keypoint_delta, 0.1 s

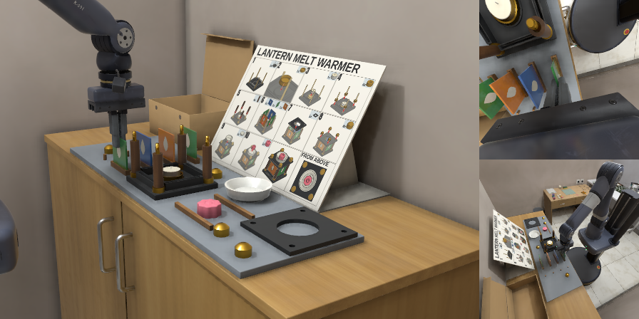R -258 336 1254, 1 100 0, -84 1 -54, 3. Base. Camera 414, 0 29 96, 100 -1 0

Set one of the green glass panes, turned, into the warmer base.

R501484500496500497503500502 B500500500
